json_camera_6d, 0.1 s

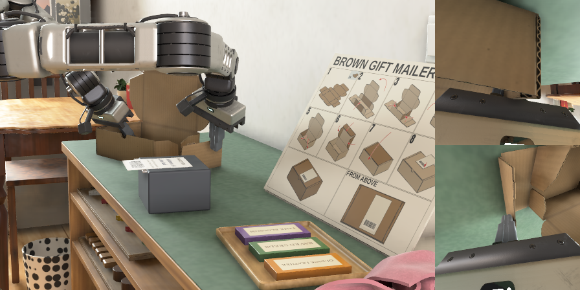R -3 -2 1418, -4 77 64, -75 -45 48, 0. L -218 -15 1634, 45 66 61, -72 -14 68, 12. Base. Camera 340, 1 -98 -20
{"right": {"position": [-0.003, -0.002, 1.418], "rotation": [-0.658, 0.463, -0.595, -0.752, -0.447, 0.484], "gripper": 0.000}, "left": {"position": [-0.218, -0.015, 1.634], "rotation": [-0.527, 0.743, -0.412, -0.723, -0.138, 0.677], "gripper": 0.012}, "base": [0.000, 0.000, 0.000]}

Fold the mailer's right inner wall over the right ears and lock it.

{"right": {"position": [-0.008, 0.007, 1.427], "rotation": [-0.659, 0.461, -0.595, -0.752, -0.439, 0.492], "gripper": 0.000}, "left": {"position": [-0.217, -0.005, 1.639], "rotation": [-0.519, 0.755, -0.400, -0.730, -0.148, 0.667], "gripper": 0.012}, "base": [0.000, 0.000, 0.000]}
